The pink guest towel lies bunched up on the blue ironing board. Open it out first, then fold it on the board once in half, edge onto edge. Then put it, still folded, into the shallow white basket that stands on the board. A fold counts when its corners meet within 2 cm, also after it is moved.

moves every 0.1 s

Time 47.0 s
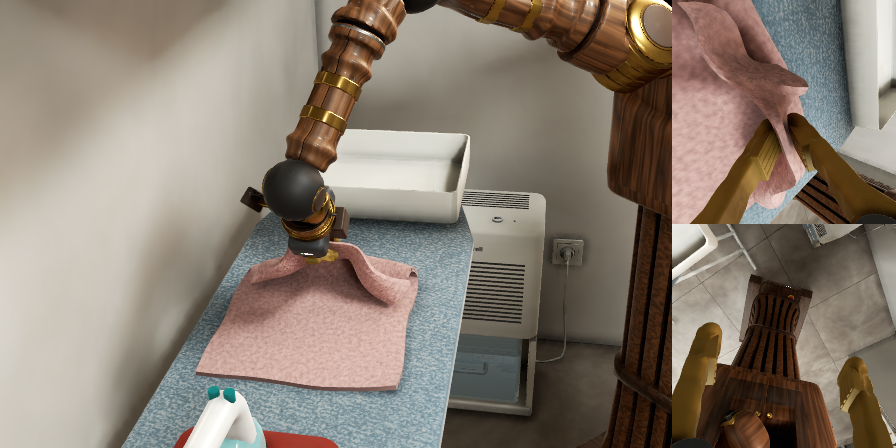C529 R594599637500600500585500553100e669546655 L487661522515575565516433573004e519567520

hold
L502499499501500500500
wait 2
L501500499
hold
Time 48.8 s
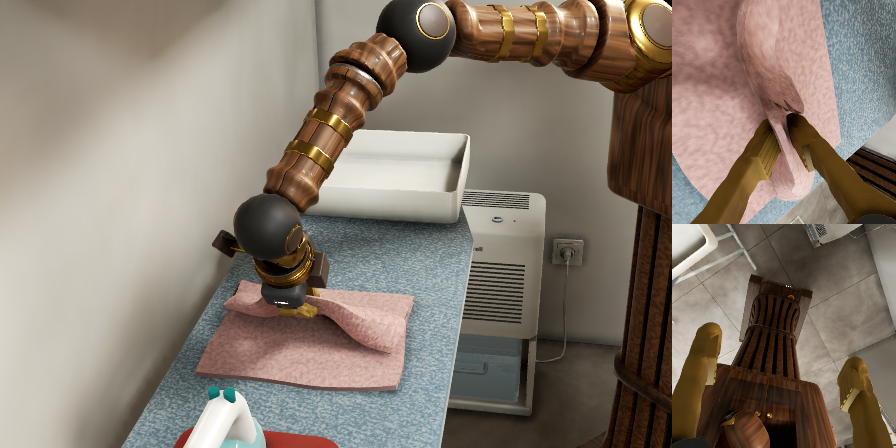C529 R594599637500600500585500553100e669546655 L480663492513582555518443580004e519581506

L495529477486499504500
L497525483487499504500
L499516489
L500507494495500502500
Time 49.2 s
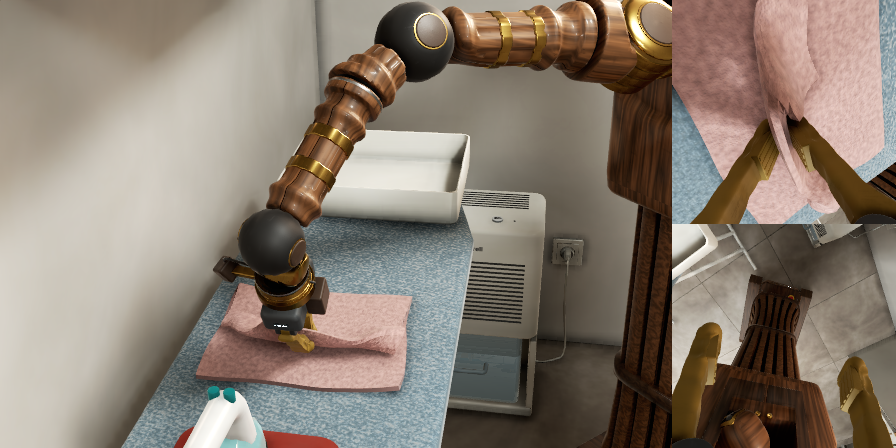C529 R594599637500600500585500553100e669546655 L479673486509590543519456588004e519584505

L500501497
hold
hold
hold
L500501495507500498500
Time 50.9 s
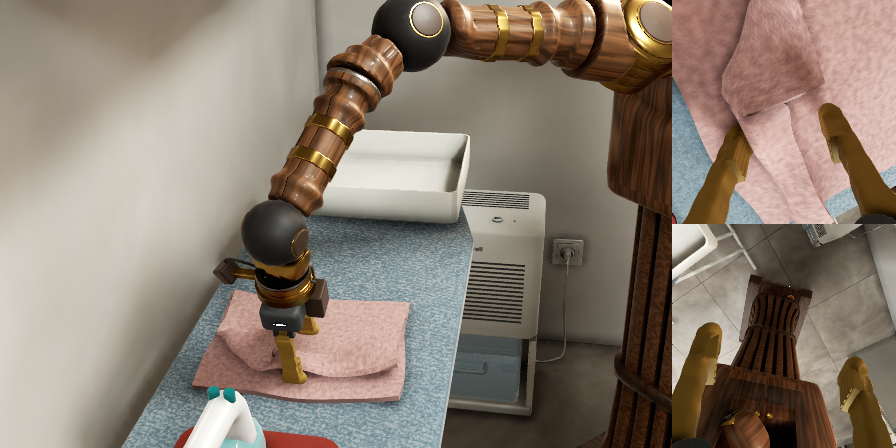C529 R594599637500600500585500553100e668546655 L478674480506596529521470593060e518580510

L500499494483501505500
hold
hold
hold
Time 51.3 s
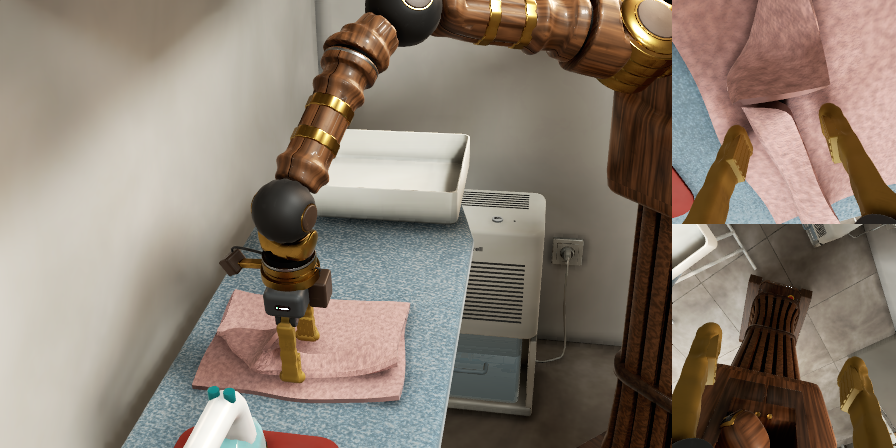C529 R594599637500600500585500553100e668545655 L477674479502599511523489597060e517577518

hold
hold
hold
hold
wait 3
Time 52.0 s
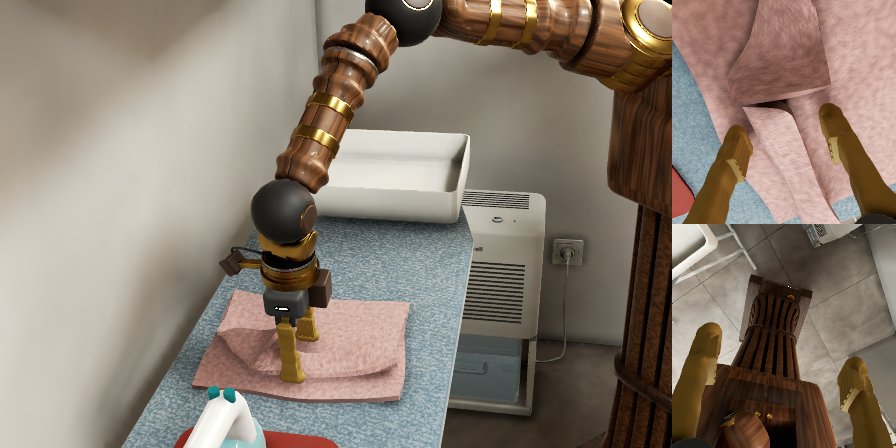C529 R594599637500600500585500553100e668545655 L477674479502599511523489597060e517577518

L501500498499499500500
L500502495497499500500
L498503492494499501497
L497503488494500501500
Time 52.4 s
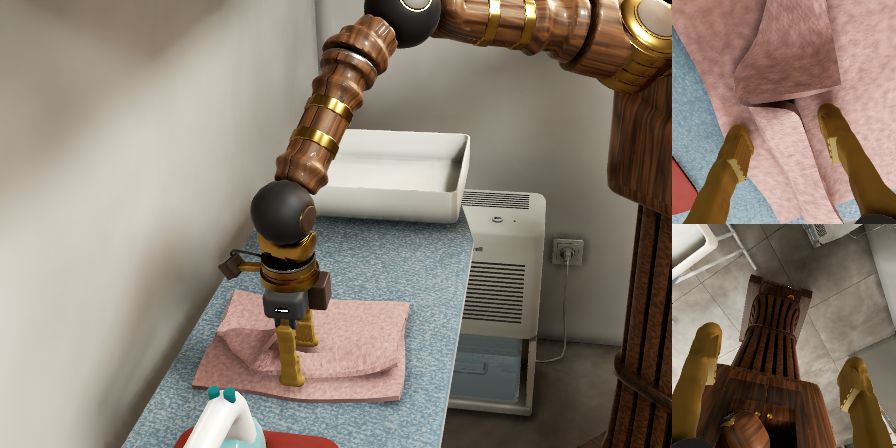C529 R594599637500600500585500553100e668545655 L477675477501600506522494597057e516577518

L496502486496500501493
L497499485497500501500
L497496485498500501492
L497490487496500501500
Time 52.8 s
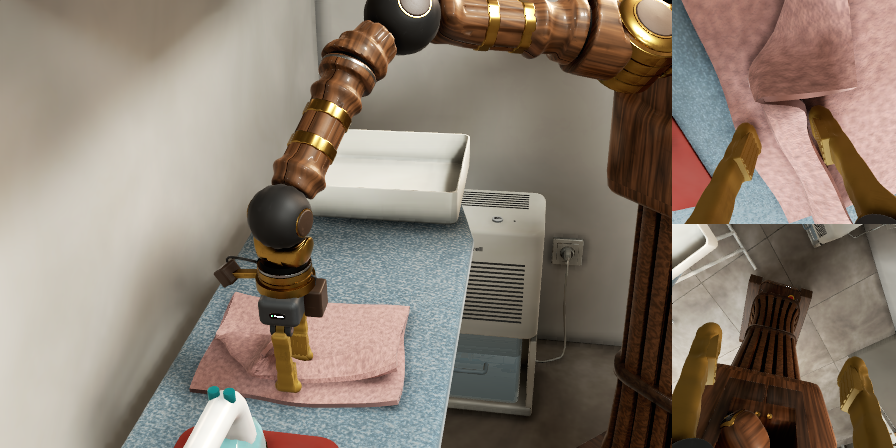C529 R594599637500600500585500553100e668545655 L476675473501600502522498598043e516579517

L498486488495500502492
L497484487493500502500
L497485484492500502493
L497488480491500502500
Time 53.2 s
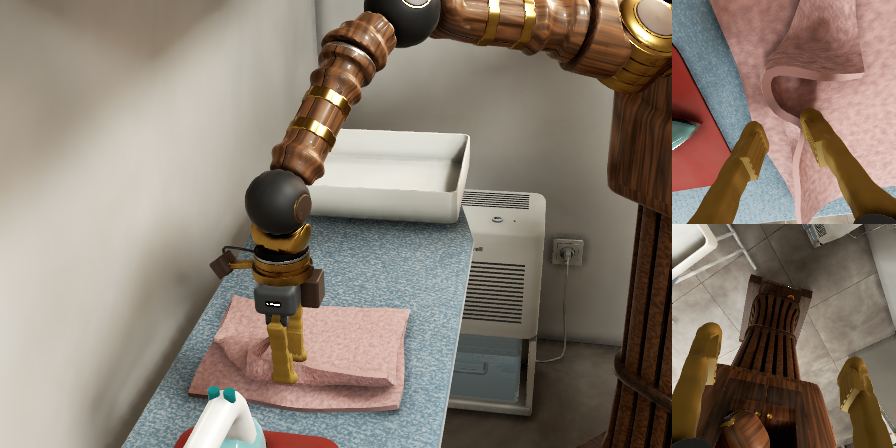C529 R594599637500600500585500553100e668545655 L475670468499600494522506597030e516577519

L496489479492500502500
L497484486494500502500
L499476493
L501471501498500501500
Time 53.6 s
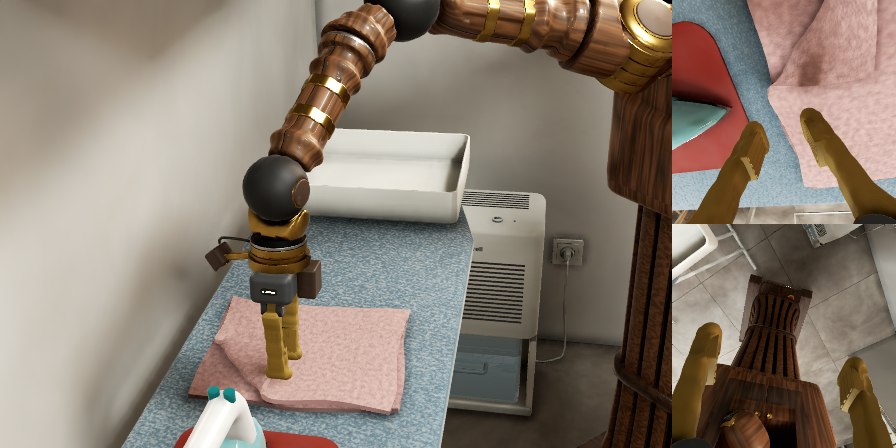C529 R594599637500600500585500553100e668545655 L474664464497599487522513597030e516575520

L502472503499500500497
L502481503500500500497
hold
hold
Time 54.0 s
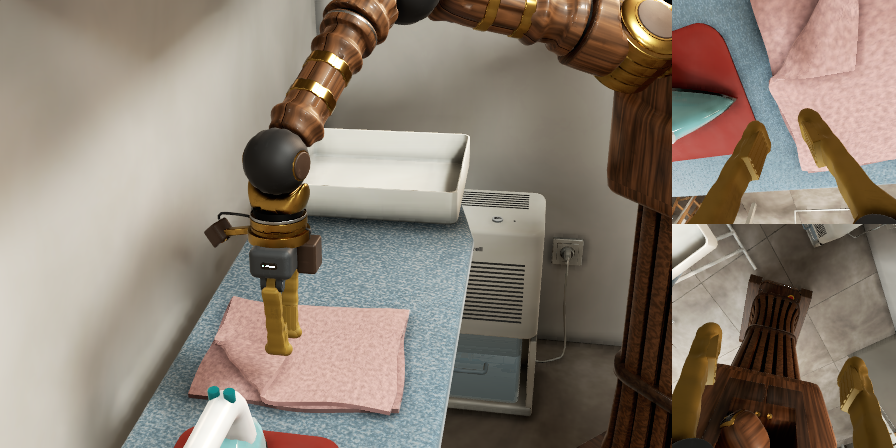C529 R594599637500600500585500553100e668545655 L474659465497599487522514597027e517571523

hold
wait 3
L500500505495508503507
L499501512491517507515e503486531
L499502519488525510500e508477535
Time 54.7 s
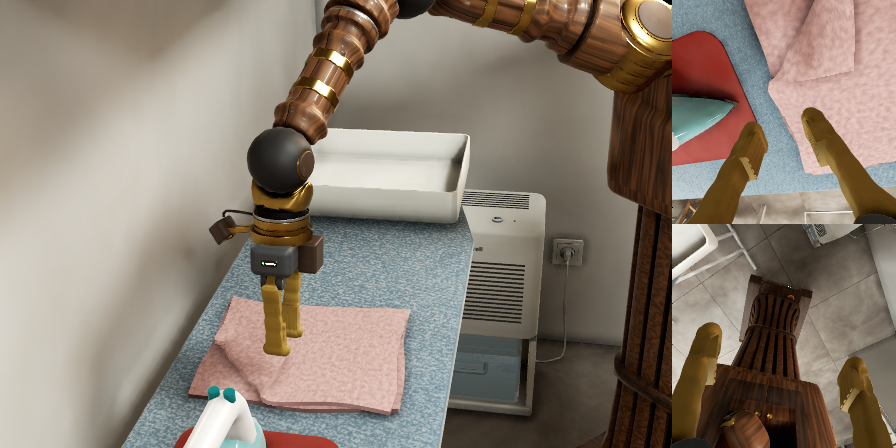C529 R594599637500600500585500553100e668546655 L474659467493598483529519594039e518569526

L499503521486529511510
L499503521485530511500
L499503521485530511508
L500502520485529511500
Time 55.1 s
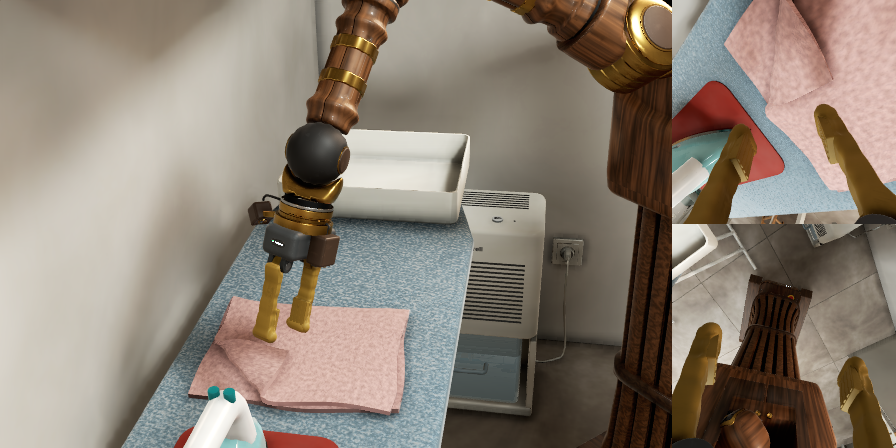C529 R594599637500600500585500553100e668546655 L473661475473592472555539574056e524556527

L500502519486528511503
L499506516488524509500e516493454
L498511513491519508500e501507480
L498516509494512505500
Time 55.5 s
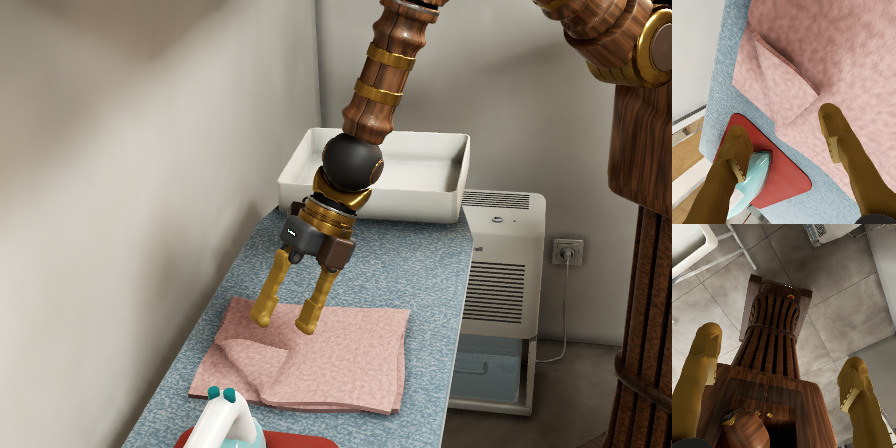C529 R595599636500600500584500553100e668546655 L472663481455584469569555547059e533551506

L499519505
L499514502
hold
hold
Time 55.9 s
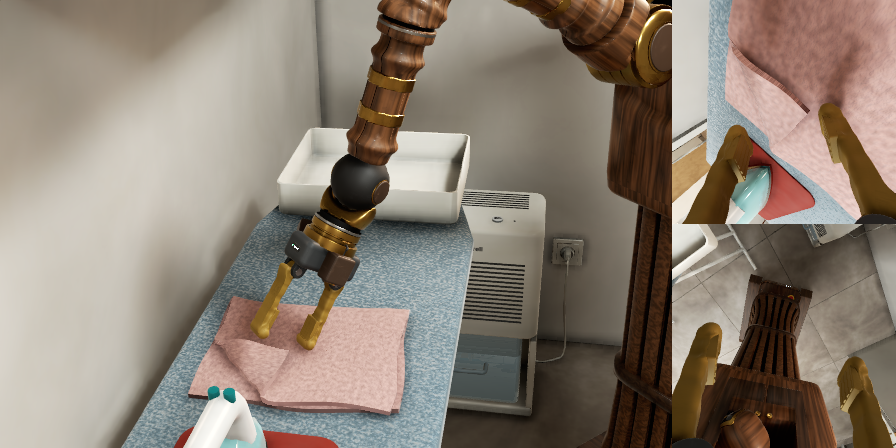C529 R594599637500600500585500553100e668546655 L472669482452582469570557542059e531555504

hold
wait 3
L500498500501500501500
L499497500
hold
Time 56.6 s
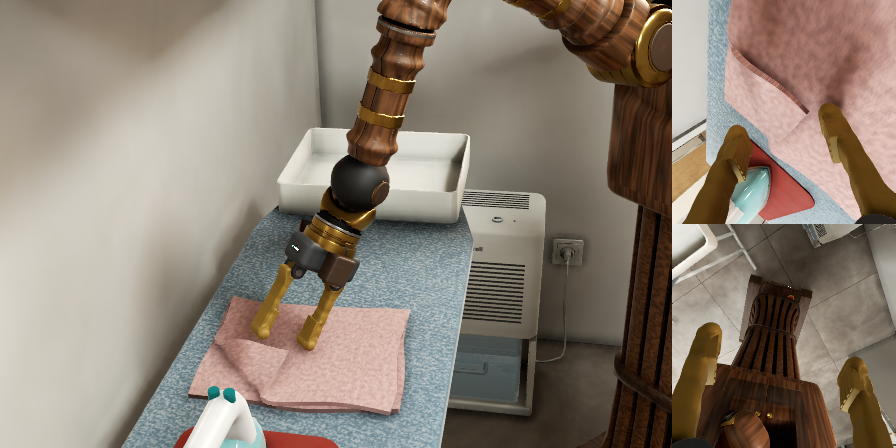C529 R594599637500600500585500553100e668546655 L472669482452582469570557542059e531556504

hold
hold
L500498500
L500500500
L500502500e490504518
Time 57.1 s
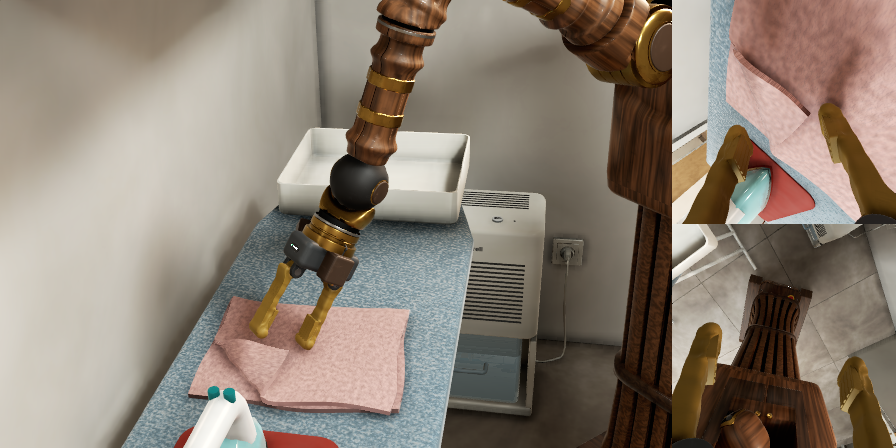C529 R594599637500600500585500553100e668546655 L471669483452582469570557542059e531556504

L501504499e489506518
L502505497e488507520
L502504495e489506518
hold
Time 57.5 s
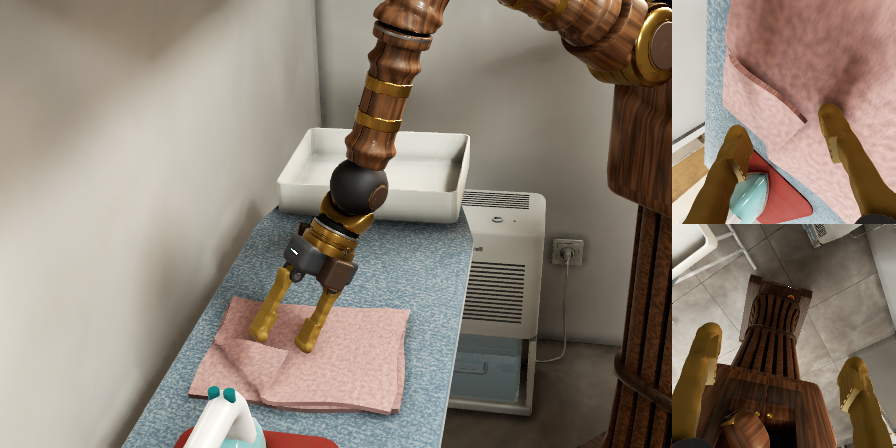C529 R594599637500600500585500553100e668546655 L471671483451582470570557543059e529557505

L502500496
R502500499 L502500497
hold
hold
hold
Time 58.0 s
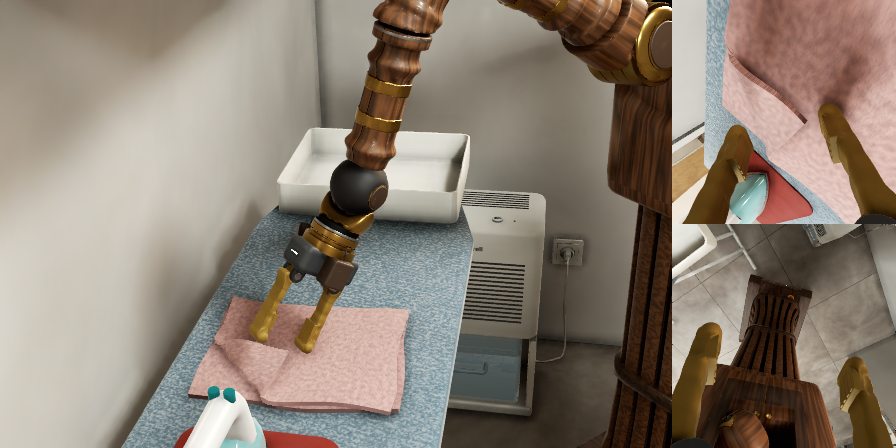C529 R595599637500600500585500553100e669546655 L471671483451582470570557543059e529557505

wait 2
L502499495
L501498494
L499498492e493502516
L497498491e492504517
L494499491500501501500e490505519
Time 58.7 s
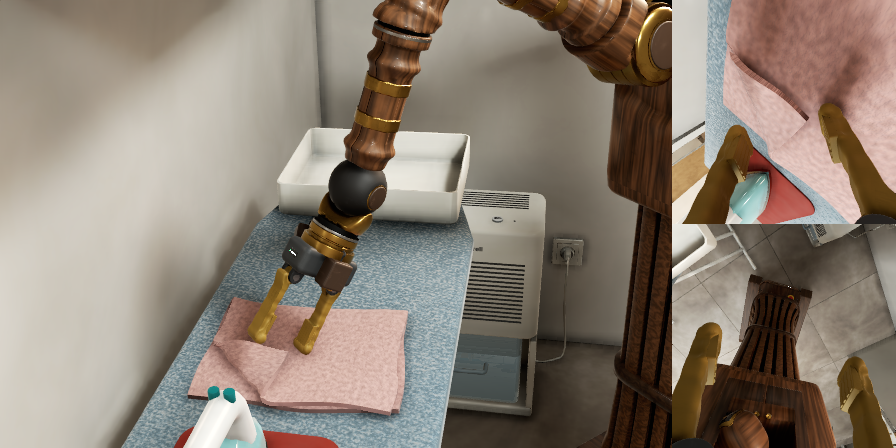C529 R595599637500600500585500553100e669546655 L471671482451582470570557543059e529557505

L491499491
L489499490
L488499490
L488499490
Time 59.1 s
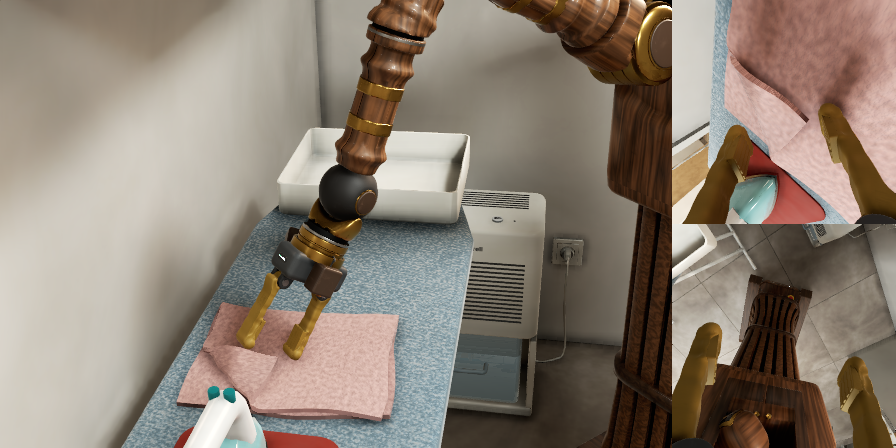C529 R595599637500600500585500553100e669546655 L467671480451582470570557542059e528559505

L488498490
hold
hold
L500499496
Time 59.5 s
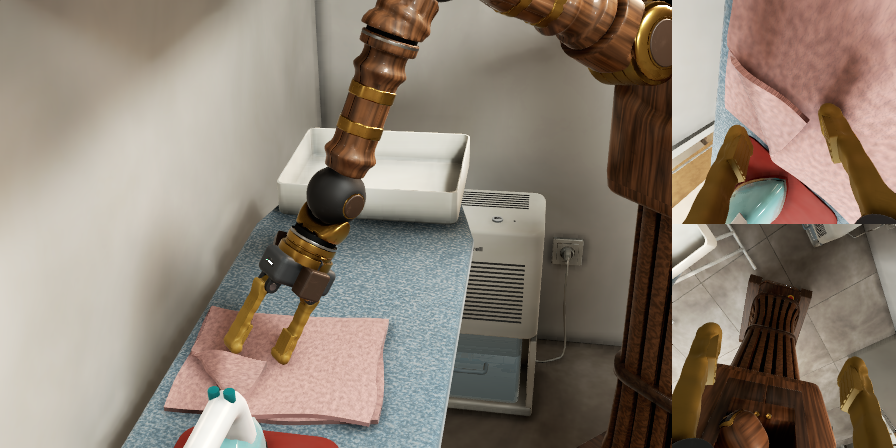C529 R595599637500600500585500553100e669546655 L464671478451582470570557542059e527560505

hold
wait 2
L508499503
L515499510500499500500
L521499516
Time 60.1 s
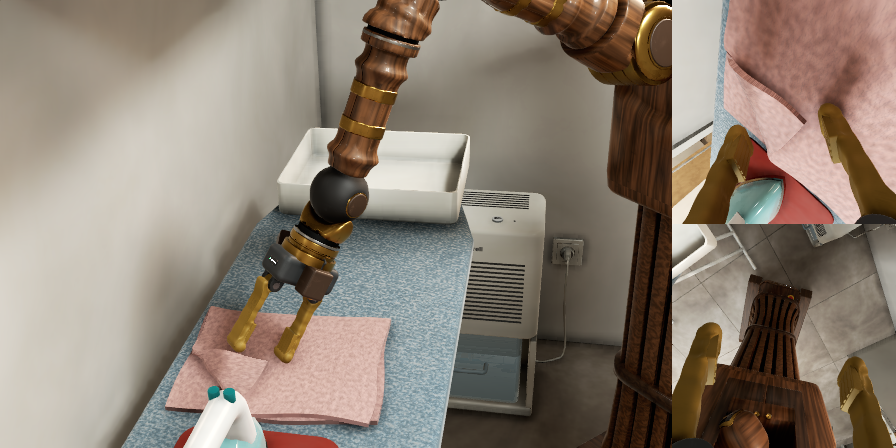C529 R595599637500600500585500553100e669546655 L465671479451582470570558542059e527559506

L523498517e495492530
L523499517e495492531
L521499515
L515499510
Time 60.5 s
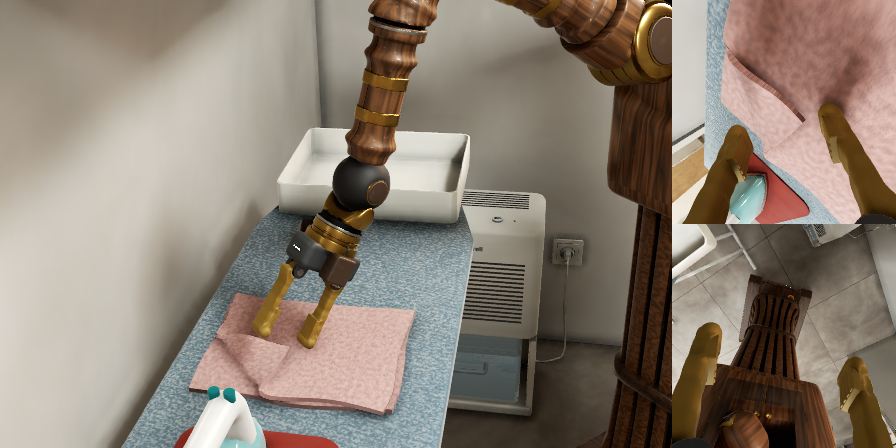C529 R595599637500600500585500553100e669546655 L473671487451582470570558543059e528556511

L508499504
hold
hold
hold
L502497497
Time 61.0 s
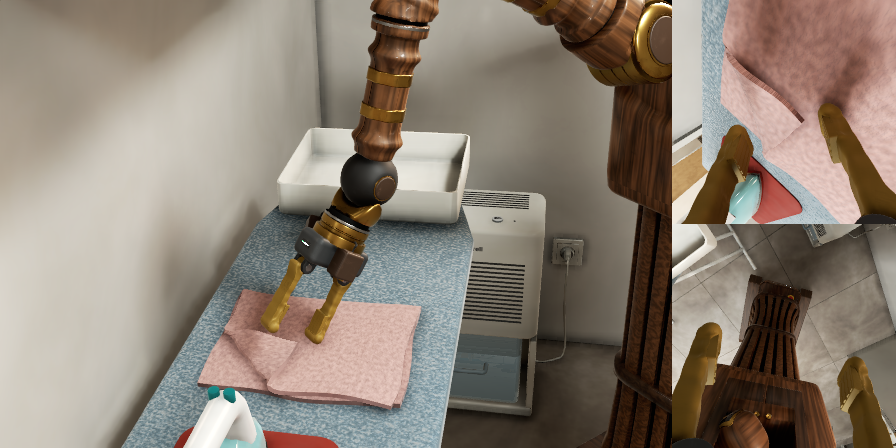C529 R595599637500600500585500553100e669546655 L474671488451582470570557543059e528555512

L502496497501500500500
hold
L501497497
hold
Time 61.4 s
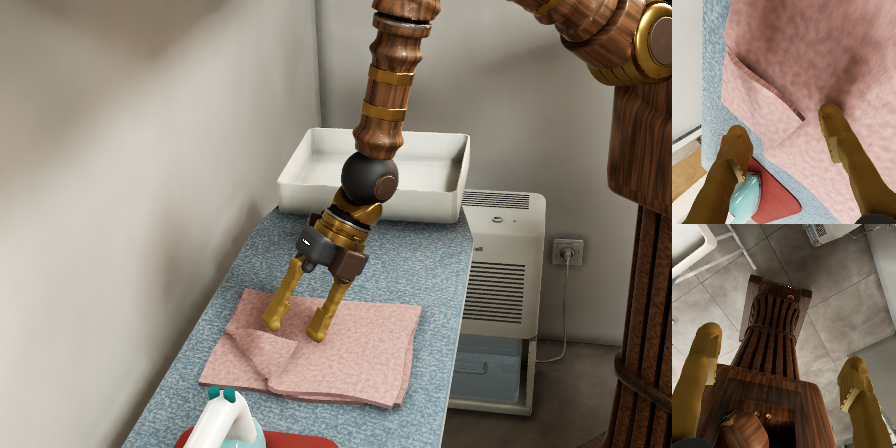C529 R595599637500600500585500553100e669546655 L475671488451582471570557543059e528555511

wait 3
L501498496
L501498495
hold
hold
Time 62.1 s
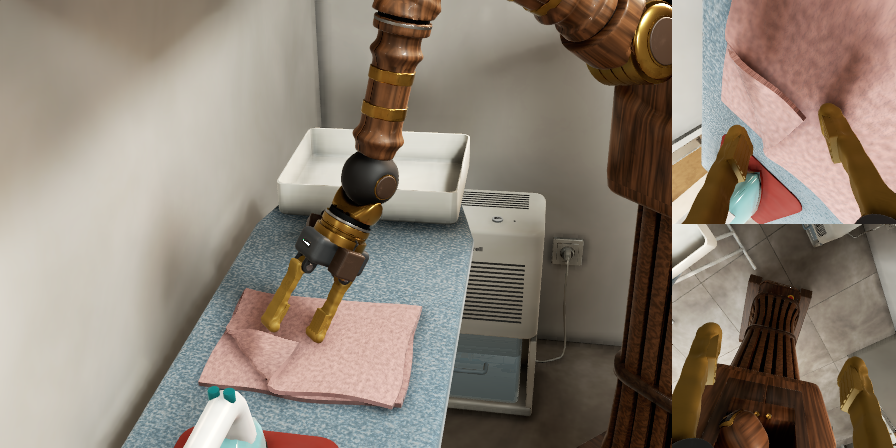C529 R595599637500600500585500553100e669546655 L475670488451582471570557543059e528555511

hold
L499498494
L497497491499501500500
L494497489e492505519
L492497489e491505521
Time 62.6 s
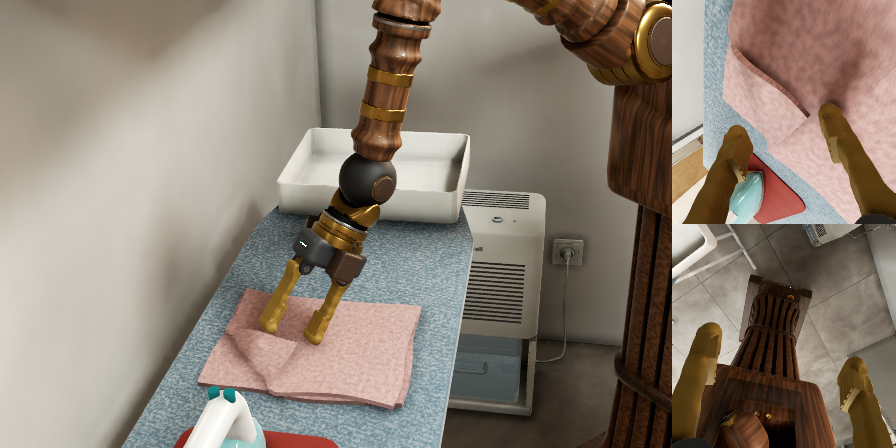C529 R595599637500600500585500553100e669546655 L473670486451582470570557542059e528555510

L491498490
L490498491
L490498491
L490497491
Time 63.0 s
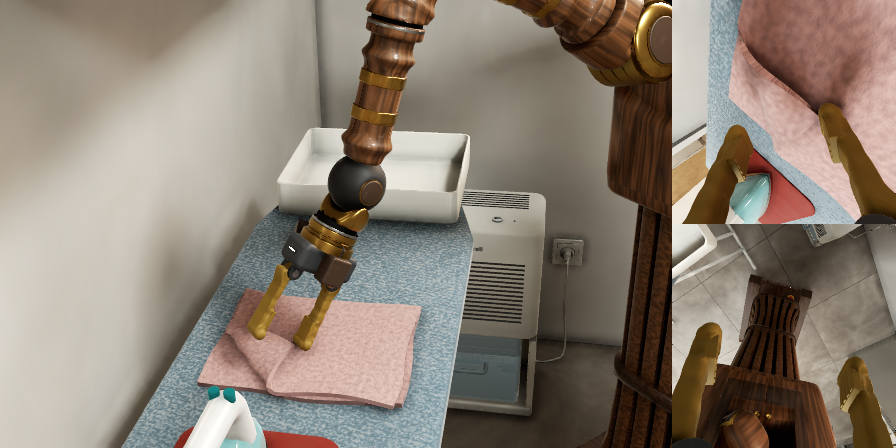C529 R595599637500600500585500553100e669546655 L470670484451582470571557542059e527557511

hold
L497498495
hold
hold
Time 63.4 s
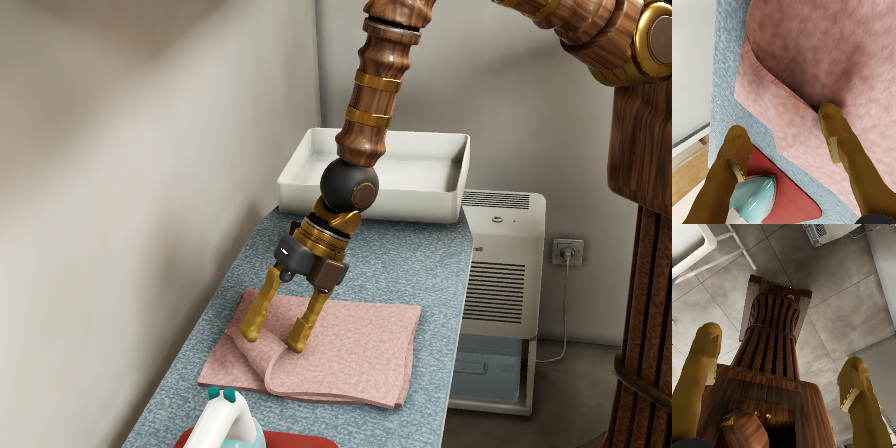C529 R595599637500600500585500553100e669546655 L468670482451582470571557542059e527557511

hold
L497497495500500501500
L493497492
L489497490500499501500
L488497490
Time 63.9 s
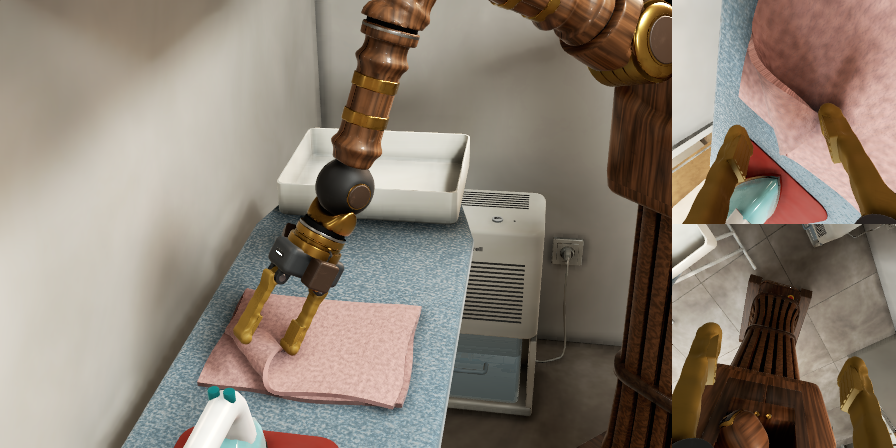C529 R595599637500600500585500553100e669546655 L466670481451582470570557542059e526558510

L488496490
L489495491
L493496492
hold
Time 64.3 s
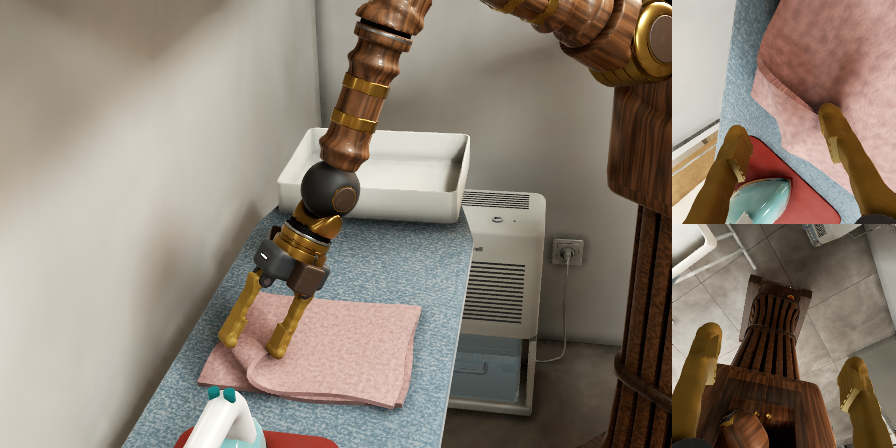C529 R595599637500600500585500553100e669546655 L462669479451582470570558543059e526560510

hold
hold
hold
hold
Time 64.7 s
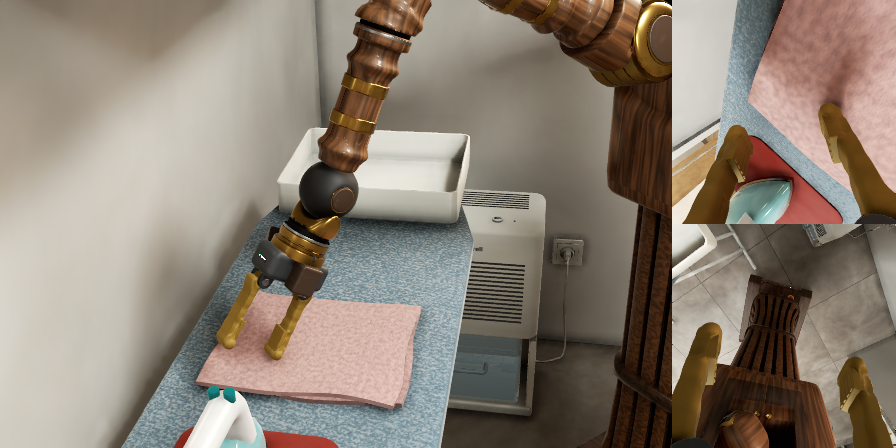C529 R595599637500600500585500553100e669546655 L462670478451582470570558543059e526560510

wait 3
L502496498
L506488501502496497500
L511479505505491493500
L516477513509485490500
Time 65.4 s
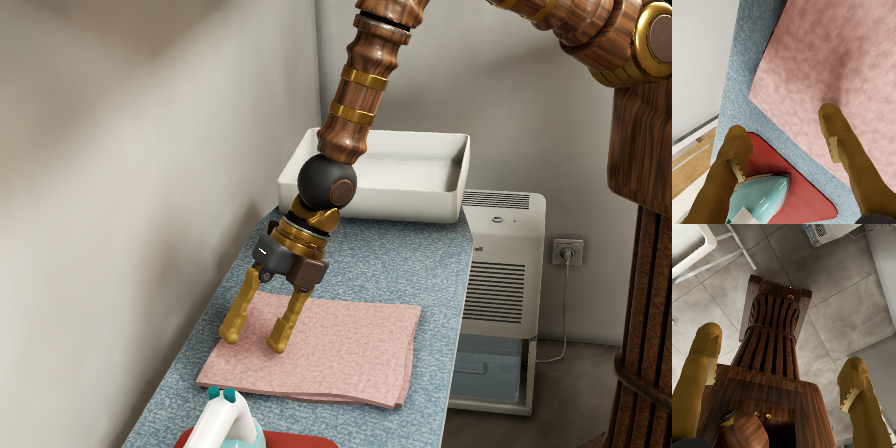C529 R595599637500600500585500553100e669546655 L463668479453583470570556545059e526557513

L521482519511480489500
L524491524513477489500
L526496526513475489500
L527499528514475489500
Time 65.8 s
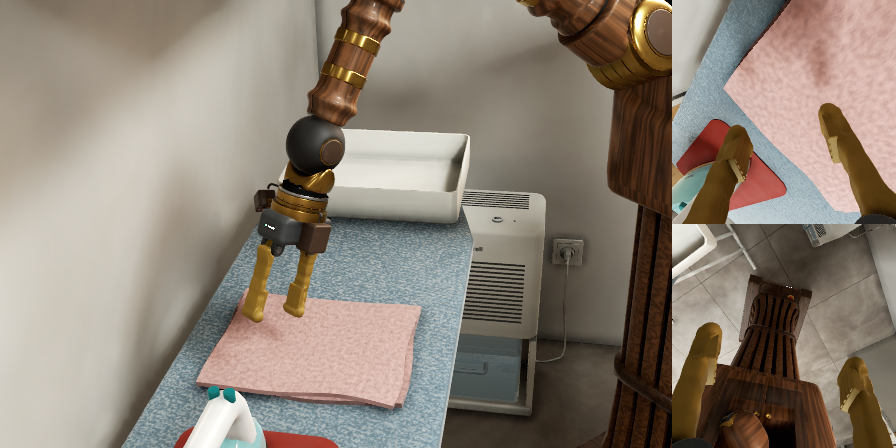C529 R595599637500600500585500553100e669546655 L470663488473593474560537571059e526553525

L527500528514475490500
L526501528514474490500e496507538
L525503527514475490500e496509533
L523509526512479492500
